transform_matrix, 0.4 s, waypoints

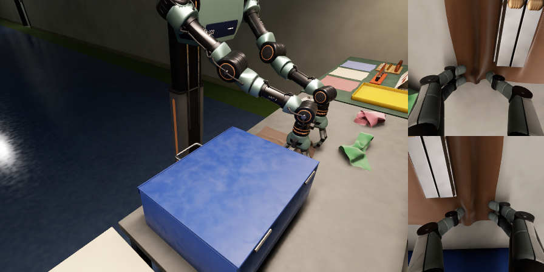R 597 -101 838, -1 0 -100, 100 0 -1, 43, tips 0 -30 145, 12 30 147, -12 30 147. L 592 107 838, -1 0 -100, -100 0 1, 34, tips 0 26 145, 12 -25 146, -12 -25 147. Base. Camera 832 -923 1458, -56 64 -54, 75 66 0
right matrix: 0.005 1.000 -0.007 0.597 1.000 -0.005 0.001 -0.101 0.001 -0.007 -1.000 0.838; gripper: 0.043; thumb: 0.000 -0.030 0.145; index: 0.012 0.030 0.147; middle: -0.012 0.030 0.147
left matrix: -0.001 -1.000 -0.013 0.592 -1.000 0.001 -0.002 0.107 0.002 0.013 -1.000 0.838; gripper: 0.034; thumb: 0.000 0.026 0.145; index: 0.012 -0.025 0.146; middle: -0.012 -0.025 0.147
base: 0.000 0.000 0.000

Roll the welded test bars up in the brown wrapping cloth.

right matrix: 0.004 1.000 -0.014 0.592 1.000 -0.004 0.000 -0.101 0.000 -0.014 -1.000 0.836; index: 0.012 0.030 0.146; middle: -0.012 0.029 0.146
left matrix: -0.001 -1.000 -0.019 0.590 -1.000 0.001 -0.002 0.107 0.002 0.019 -1.000 0.836; middle: -0.012 -0.025 0.146
